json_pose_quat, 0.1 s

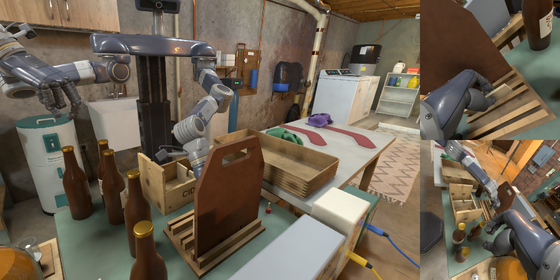R 430 -392 333, -14 10 -98, 57 82 0, 20, tips 15 29 125, 24 65 126, 6 64 125, -10 40 66, -22 39 59. L 658 -113 71, -1 0 -100, -99 -12 1, 1, tips 15 -39 124, 23 -55 126, 6 -55 125, -10 -40 62, -21 -40 56. Base. Camera 1034 -359 463, -78 51 -36, 53 85 3
{"right": {"position": [0.430, -0.392, 0.333], "rotation": [0.083, -0.299, -0.950, -0.026], "gripper": 0.020, "thumb": [0.015, 0.029, 0.125], "index": [0.024, 0.065, 0.126], "middle": [0.006, 0.064, 0.125], "ring": [-0.010, 0.040, 0.066], "little": [-0.022, 0.039, 0.059]}, "left": {"position": [0.658, -0.113, 0.071], "rotation": [0.003, 0.747, -0.664, -0.002], "gripper": 0.001, "thumb": [0.015, -0.039, 0.124], "index": [0.023, -0.055, 0.126], "middle": [0.006, -0.055, 0.125], "ring": [-0.010, -0.040, 0.062], "little": [-0.021, -0.040, 0.056]}, "base": [0.000, 0.000, 0.000]}

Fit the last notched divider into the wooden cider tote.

{"right": {"thumb": [0.015, 0.029, 0.124]}, "left": {"position": [0.658, -0.113, 0.073], "gripper": 0.000, "thumb": [0.017, -0.056, 0.117], "index": [0.022, -0.047, 0.123], "middle": [0.005, -0.048, 0.122], "ring": [-0.010, -0.040, 0.059], "little": [-0.020, -0.040, 0.055]}}
